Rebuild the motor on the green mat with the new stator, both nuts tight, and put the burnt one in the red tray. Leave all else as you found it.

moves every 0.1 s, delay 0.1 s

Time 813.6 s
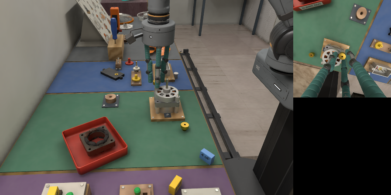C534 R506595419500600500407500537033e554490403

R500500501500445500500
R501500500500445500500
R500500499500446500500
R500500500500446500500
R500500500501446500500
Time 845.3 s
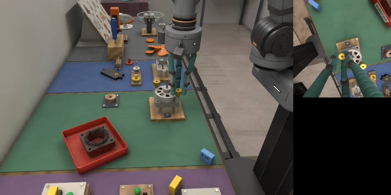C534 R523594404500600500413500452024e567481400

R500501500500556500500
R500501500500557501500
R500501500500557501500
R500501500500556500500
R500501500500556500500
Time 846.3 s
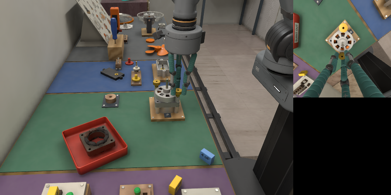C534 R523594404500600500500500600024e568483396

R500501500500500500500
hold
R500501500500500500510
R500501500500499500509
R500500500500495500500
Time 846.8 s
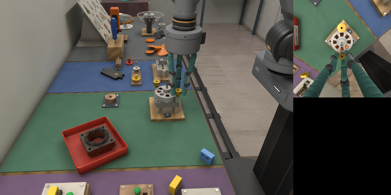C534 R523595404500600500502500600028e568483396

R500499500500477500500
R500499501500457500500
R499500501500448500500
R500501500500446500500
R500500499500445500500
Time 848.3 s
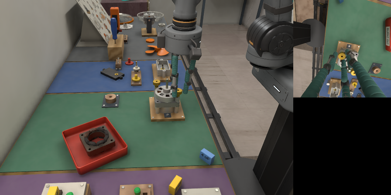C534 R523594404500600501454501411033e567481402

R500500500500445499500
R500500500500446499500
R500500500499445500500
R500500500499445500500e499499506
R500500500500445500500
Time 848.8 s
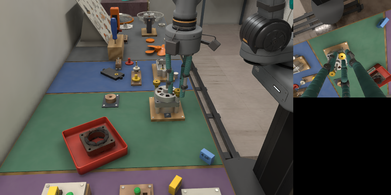C534 R523594404500600500553500415033e566480407

R500501500501446500500
R500501500500445499500
R500500501500446499500
R500500500500445500500
R501500500500445500500
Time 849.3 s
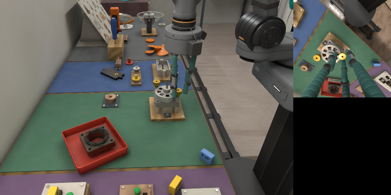C534 R523595404500600500600500491033e565480411

R501500500500445500500
R500500500500445500500
R500500500500446500500
R500500500500446499500
R500500500500448499486
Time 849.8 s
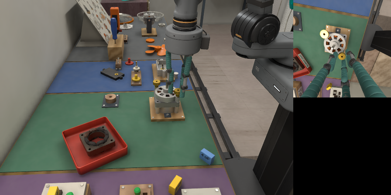C534 R523595404500600501551500586033e565480416

R499500500500465500500
R500500500499488500500
R500500499499518500500e501500503
R500500500500543500500
R500500500500554500500
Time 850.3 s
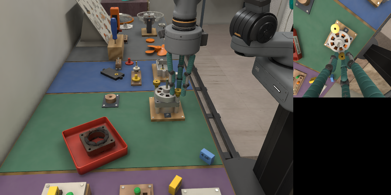C534 R523595404500600500532500595025e564481418

R500500500500555500500
R500500500500555500500
R500500500500556500500
R500500500500556500500
R500500500500556500500
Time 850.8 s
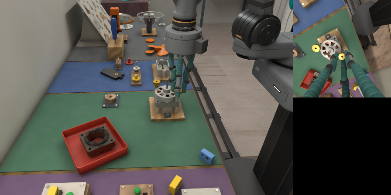C534 R523595404500600500598500521024e564481415

R500500500500555500500
R500500500500553500500e503500489
R500500500500554500500
R500500500500555501500
R500500500500555501500
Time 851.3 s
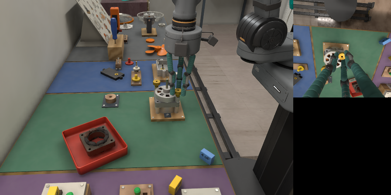C534 R523595404500600500568500427024e565481410

R500500500500555500500
R500500500500555500500
R500500500500556500500
R500500500500556500500
R500500500500555501500
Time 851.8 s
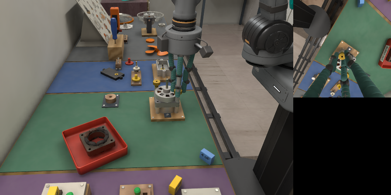C534 R523595404500600500481500402024e566481405

R500500500500555501500
R500500500500555500500
R500500500500556500500
R500500500500556501500
R500500500500555501500
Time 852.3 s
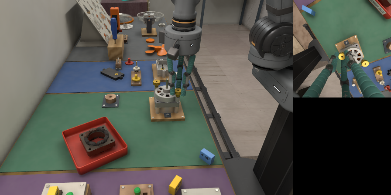C534 R523595404500600500403500476024e566481401

R500499500500555500500
R500499500500555500500
R500499500500556500500
R500500500500556500500
R500500500500556501500
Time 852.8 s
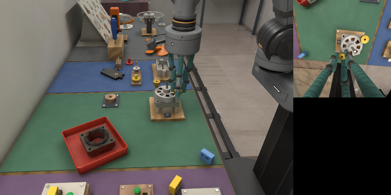C534 R523595404500600500430500572024e567482398

R500499500500556501500
R500499500500554500500
R500499500500537500500
R500499500500515500500
hold
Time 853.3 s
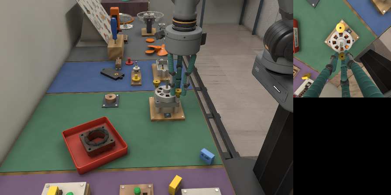C534 R523595404500600500506500600024e568483396

hold
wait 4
R500498500500499500510
R500498500500495500508
R500499500500476500500
R500501500500456500500
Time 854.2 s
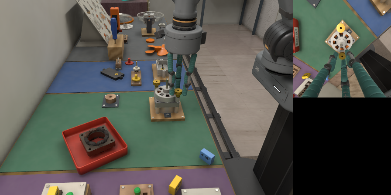C534 R523594404500600500505500600031e568483396

R500501500500446500500
R500500500500444500500
R500500500500444500500
R500500500500445500500
R500500500500445499500
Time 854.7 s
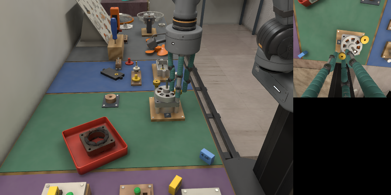C534 R523594404500600500416500555032e567482398

R500500500500444500500
R500500501500444500500
R500500500500445500500
R500500500500445500500
R500500500500445500500
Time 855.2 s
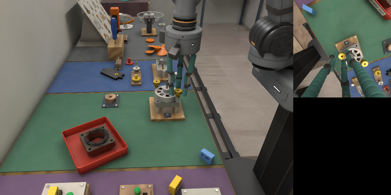C534 R523594404500600500407500464032e567481401

R500500500500445499500
R500500500500444499500
R500500500500445500500
R500500500500445500500
R500500500500445500500
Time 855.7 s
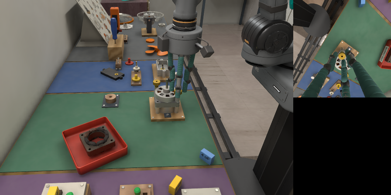C534 R523594404500600501494501400032e567481405

R500500500500445499500
R500500500500445499500e498499506
R500500500500445500500
R500500500500445500500
R500500501500444499500
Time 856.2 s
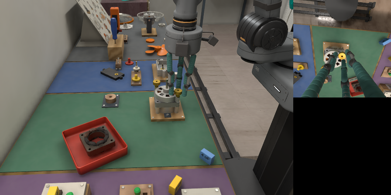C534 R523594404499600501583501444032e566480409

R500500501500444499500
R500500500500445500500
R500500499500445500500
R501500500500445499500
R500500500500445499500
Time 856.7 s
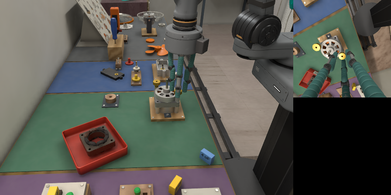C534 R523594404500600501590500544032e565480414

R499500500499445500500
R500500500499445500500
R500500500500448500486
R500500500500467500500
R500500500500490500500
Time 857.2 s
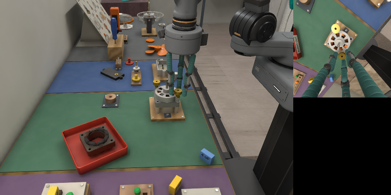C534 R523594404500600500514500599031e564481419

R500500500500520500500
R500500500500544500500
R500500500500554500500
R500500500500556500500
R500500500500556500500
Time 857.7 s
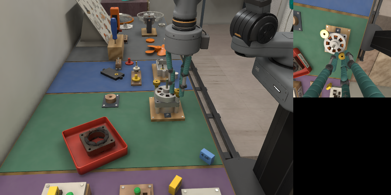C534 R523595404500600500567500574024e564481418

R500500500500555500500
R500500500500556500500
R500500500500556500500
R500500500500555501500
R500500500500556501500
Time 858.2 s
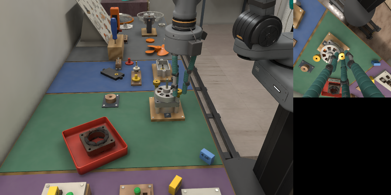C534 R523595404500600500598500479024e565480414

R500500500500556500500e503500488
R500500500500555500500
R500500500500555500500
R500500500500555500500
R500500500500556501500
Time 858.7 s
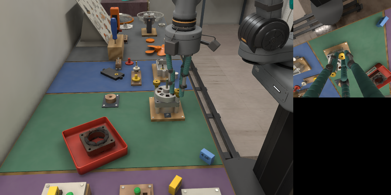C534 R523595404500600500541500409024e566481408

R500500500500556501500
R500500500500556500500
R500500500500556500500
R500500500500555501500
R500500500500556501500
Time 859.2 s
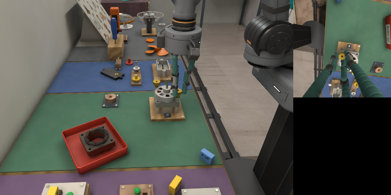C534 R523595404500600500433501425024e566481404

R500500500500555501500
R500500500500556500500
R500500500500555500500
R500500500500555500500
R500500500500556501500
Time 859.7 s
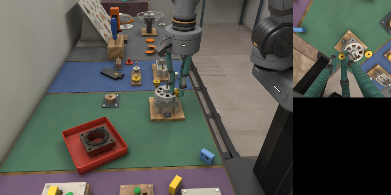C534 R523595404500600500402500519024e567482400

R500500500500556501500
R500500500500556500500
R500500500500556500500
R500500500500555500500
R500500500500551500500
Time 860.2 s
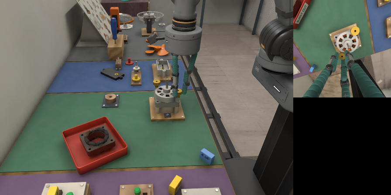C534 R523595404500600500468500595024e567482397

R500500500500532500500
R500500500500512500500
hold
hold
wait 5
R500501500500499500510
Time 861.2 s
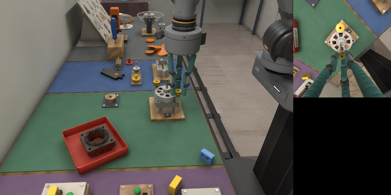C534 R523595404500600500506500600024e567483396

R500501500500495500509
R500500500500477500500
R500500500500457500500
R500500500500448500500
R500500500500447500500
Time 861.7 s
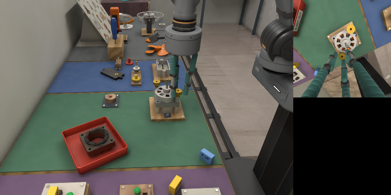C534 R523595404500600500463500593033e567483397

R500500500500447500500
R500500500500447500500
R500500500500447500500
R499500500500447500500
R500500500500447499500
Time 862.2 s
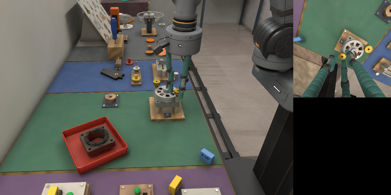C534 R523595404500600501402499519033e567482399

R500500501500447499500
R500500501499447500500
R500500500499447500500
R500500500500447500500
R500500500500447500500
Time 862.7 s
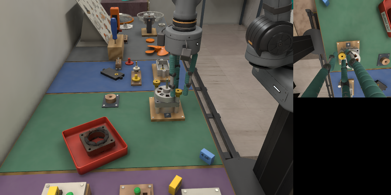C534 R523595404500600500424500435033e566481403

R500500500500447499500
R500500500500448499500
R500500500500447500500
R500500500500446500500
R500500500500447500500
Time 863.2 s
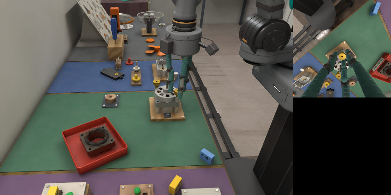C534 R523595404500600501523501403033e566481407

R500500500500447500500
R500500500500448499500
R500500500500447499500
R500500500500447500500
R500500500499447500500
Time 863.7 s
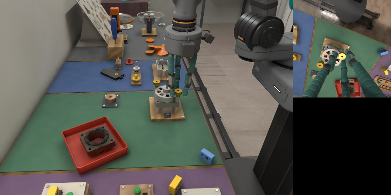C534 R523595404500600501594500467033e565481412

R500500500500447499500
R500500500500447500500e498500505
R500500500500447500500
R500500500500447500500
R500500500500446500500
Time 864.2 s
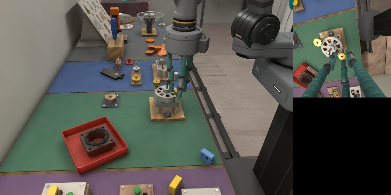C534 R523595404500600500579500561033e564480416

R500500500500447500500
R500500500500447500500
R500500500500450500480e497502511
R500500500500468500500
R500500500500488500500
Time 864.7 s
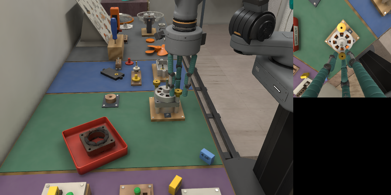C534 R523595404500600501497499600029e563481420

hold
R500500500
hold
hold
R500500500499522500500
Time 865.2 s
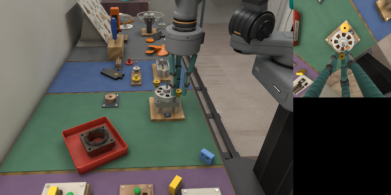C534 R523595404500600501492499600024e563481421

R500500500499545500500
R500500500500554500500
R500500500500554500500
R500500500500554500500
R500500500500554500500
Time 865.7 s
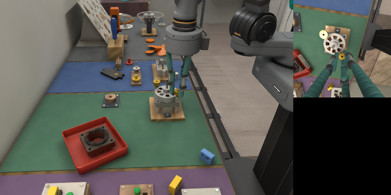C534 R523595404500600500561500579023e563481419

R500500500499554500500
R500500500499554500500
R500500500500554500500
R500500500500555500500
R500500500500554500500
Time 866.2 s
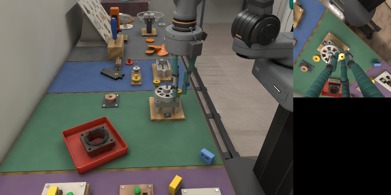C534 R523595404500600500598500479023e564481415

R500500500500554500500
R500500500500554500500
R500500500500554500500
R500500500500554500500
R500500500500554501500
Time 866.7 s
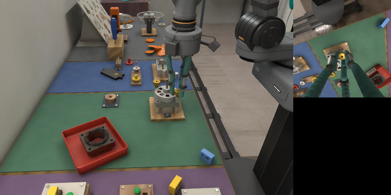C534 R523595404500600500534500406023e565480411

R500500500500554501500
R500500500500554501500
R500500500500555501500
R500500500500555501500
R500500500500554501500
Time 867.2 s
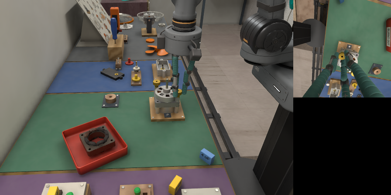C534 R523595404500600500438501422023e565481406

R500500500500555501500
R500500500500554501500
R500500500500554500500
R500500500500554500500
R500500500500554501500
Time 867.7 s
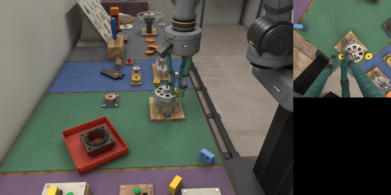C534 R523595404500600500401500512023e566481402

R500500500500554501500
R500500500500555500500
R500500500500554500500
R500500500500551500500
R500500500500532500500
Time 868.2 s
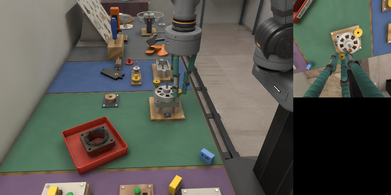C534 R523595404500600500449500586023e566482399

hold
R500500500500502500500
hold
R500500500500501500500
R500500500500502500500
R500500500500505500500
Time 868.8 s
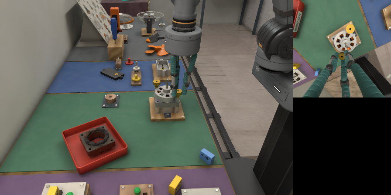C534 R523595404500600500475500597023e566482398

R500500500500511500500
R500500500500516500500
R500500500500518500500
R500500500500519500500
R500500500500520500500
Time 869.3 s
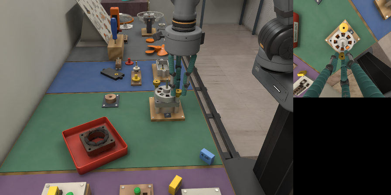C534 R523595404500600500499500600023e567482398

R500500500500519500500
R500500500500516500500e502503494
R499500499500514500500e504506489
R499500499500513501500e507511487
R500500500500510501500
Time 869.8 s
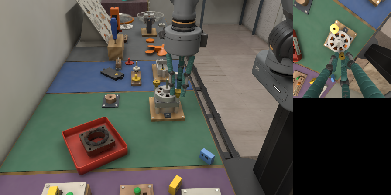C534 R523595404501600500527500596023e567484395

Re506504496
hold
hold
hold
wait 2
R500500500500501500510
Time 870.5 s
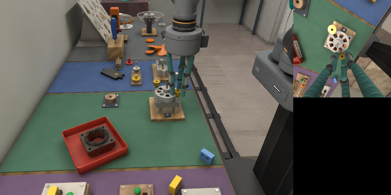C534 R523595404500600500532500595023e569486393

R500499500500501500509
hold
hold
hold
hold
R500491500
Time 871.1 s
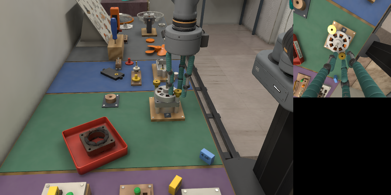C534 R523595404500600500533500594033e569486393

R500480500
R500472500501499501500
R498467500501497503528
R494464499503490510500
R489463499504481518500
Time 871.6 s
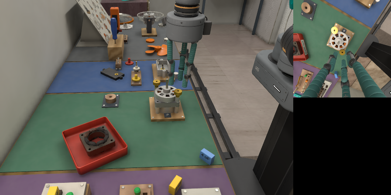C534 R522584404498600501531500595033e576483392

R486464497503475524500
R484466496501472527500
R485471497500477524500
R488478499500484517500
R492487499500491509500
